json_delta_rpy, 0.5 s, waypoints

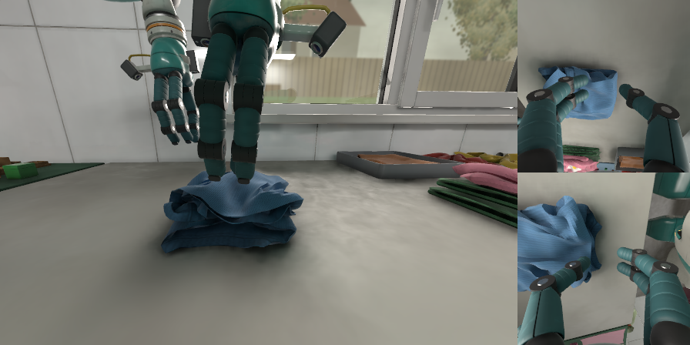R 344 22 879, -17 10 -98, -99 -1 17, 36, tips 0 -27 146, 12 26 147, -12 26 147. L 511 132 896, -5 -12 -99, 100 0 -5, 42, tips 0 30 146, 12 -29 147, -12 -29 147. Base. Head 0 15. Camera 183 0 910, 97 0 -26, 0 -100 0

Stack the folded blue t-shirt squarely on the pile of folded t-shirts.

{"right": {"position": {"x": 62.1, "y": -17.2, "z": 16.2}, "rotation": {"roll": 0.9, "pitch": -4.7, "yaw": 0.0}, "grip": 0.34, "thumb": {"thumb_x": 0.0, "thumb_y": -3.8, "thumb_z": 0.0}, "index": {"index_x": 0.0, "index_y": 2.8, "index_z": 0.0}, "middle": {"middle_x": 0.0, "middle_y": 2.7, "middle_z": 0.0}}, "left": {"position": {"x": 12.7, "y": -11.1, "z": -4.8}, "rotation": {"roll": 0.0, "pitch": -1.6, "yaw": 0.0}, "grip": 0.37, "thumb": {"thumb_x": 0.0, "thumb_y": 2.6, "thumb_z": 0.0}, "index": {"index_x": 0.0, "index_y": -2.6, "index_z": 0.0}, "middle": {"middle_x": 0.0, "middle_y": -2.1, "middle_z": 0.0}}, "base": {"forward": 0.0, "left": -0.1, "turn_left": 0.0}, "head": {"pan": 0.1, "tilt": 0.0}}
